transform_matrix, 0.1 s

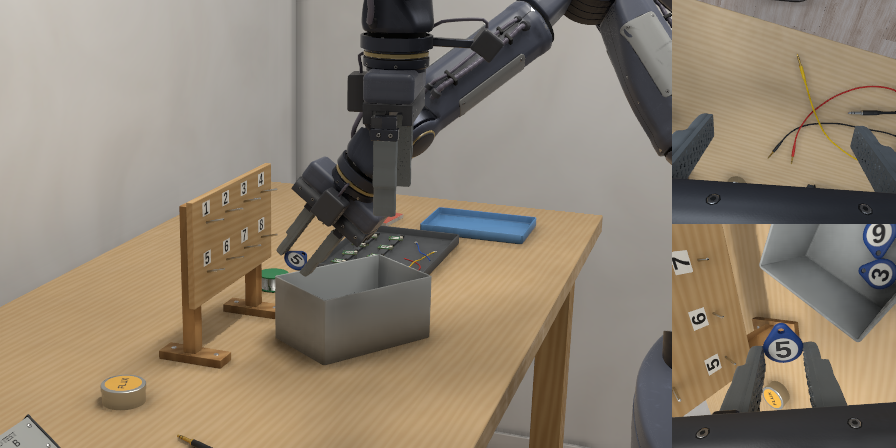R 593 -193 145, 58 -9 -81, -79 18 -59, 30. L 440 70 307, 0 0 -100, 0 100 0, 110. Camera 305 1139 578, 17 -95 -28, -98 -18 1
right matrix: -0.199 -0.789 0.581 0.593 -0.979 0.183 -0.086 -0.193 -0.038 -0.587 -0.809 0.145; gripper: 0.030
left matrix: -1.000 0.001 -0.002 0.440 0.001 1.000 0.001 0.070 0.002 0.001 -1.000 0.307; gripper: 0.110

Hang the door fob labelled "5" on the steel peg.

right matrix: 0.007 -0.774 0.633 0.598 -0.991 -0.092 -0.101 -0.180 0.136 -0.627 -0.767 0.146; gripper: 0.000
left matrix: -1.000 0.001 -0.001 0.440 0.001 1.000 0.001 0.070 0.001 0.001 -1.000 0.307
